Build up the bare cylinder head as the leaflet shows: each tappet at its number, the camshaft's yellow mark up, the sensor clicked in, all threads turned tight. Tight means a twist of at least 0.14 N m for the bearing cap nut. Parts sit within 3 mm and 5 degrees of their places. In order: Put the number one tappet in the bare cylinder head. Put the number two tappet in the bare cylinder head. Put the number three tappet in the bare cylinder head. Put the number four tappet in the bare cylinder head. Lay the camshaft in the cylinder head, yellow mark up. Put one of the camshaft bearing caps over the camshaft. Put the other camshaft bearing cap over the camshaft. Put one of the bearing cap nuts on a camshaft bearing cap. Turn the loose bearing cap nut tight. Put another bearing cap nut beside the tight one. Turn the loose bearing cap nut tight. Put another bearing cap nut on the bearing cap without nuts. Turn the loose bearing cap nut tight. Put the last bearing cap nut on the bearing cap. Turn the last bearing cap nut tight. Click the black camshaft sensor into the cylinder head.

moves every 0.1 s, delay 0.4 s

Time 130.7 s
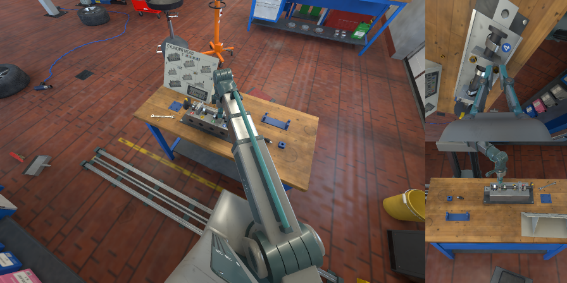C559 R509654390500600500493500400013e515601366 E527560

R500500500500568500500
R500500500500568500500
R500500500500568500500
R500500500500568500500
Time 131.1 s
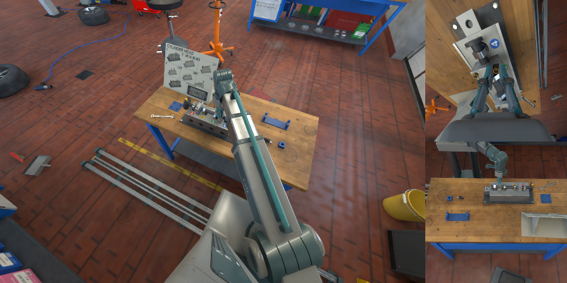C559 R509654390500600500422500437013e516601366 E527560

R500500500500568500500
R500500500500568500500
R500500500500568500500
R500500500500568500500
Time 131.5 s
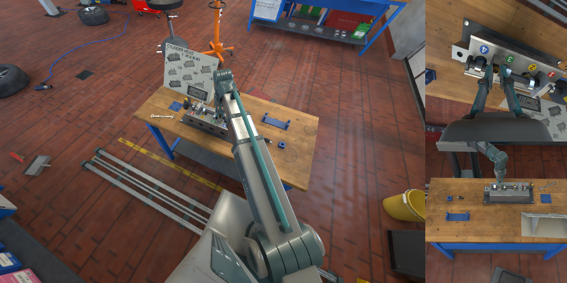C559 R509654390500600500401500515013e515601366 E527560

R500500500500568500500
R500500500500568500500
R500500500500568500500
R500500500500569500500
